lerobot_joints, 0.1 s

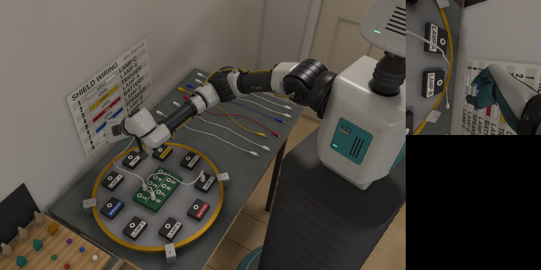R joints -9 60 90 11 -75 27, 326 -681 147, -44 -50 -75, 83 -54 -13, 13, tips 15 27 125, 15 66 125, 6 44 74, -10 40 66, -21 39 59. Torso joints 433. Base. Camera 762 203 1142, -48 -50 -72, -72 69 0
{"j1.pos": -8.9, "j2.pos": 59.7, "j3.pos": 90.0, "j4.pos": 11.4, "j5.pos": -75.1, "j6.pos": 26.9, "grip.pos": 14, "thumb_x.pos": 14.8, "thumb_y.pos": 26.8, "thumb_z.pos": 124.6, "index_x.pos": 15.3, "index_y.pos": 66.5, "index_z.pos": 125.5, "middle_x.pos": 6.5, "middle_y.pos": 44.0, "middle_z.pos": 74.5, "ring_x.pos": -9.9, "ring_y.pos": 40.1, "ring_z.pos": 65.8, "little_x.pos": -20.9, "little_y.pos": 39.4, "little_z.pos": 59.4, "t1.pos": 433.5, "forward.pos": 0.0, "left.pos": 0.0, "turn_left.pos": 0.0}

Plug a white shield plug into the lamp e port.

{"j1.pos": -8.8, "j2.pos": 59.8, "j3.pos": 89.8, "j4.pos": 11.5, "j5.pos": -75.2, "j6.pos": 27.0, "grip.pos": 14, "thumb_x.pos": 15.0, "thumb_y.pos": 26.7, "thumb_z.pos": 124.6, "index_x.pos": 15.1, "index_y.pos": 65.9, "index_z.pos": 125.5, "middle_x.pos": 6.4, "middle_y.pos": 44.0, "middle_z.pos": 74.5, "ring_x.pos": -9.9, "ring_y.pos": 40.1, "ring_z.pos": 65.8, "little_x.pos": -20.6, "little_y.pos": 39.4, "little_z.pos": 59.6, "t1.pos": 433.5, "forward.pos": 0.1, "left.pos": 0.0, "turn_left.pos": 0.0}
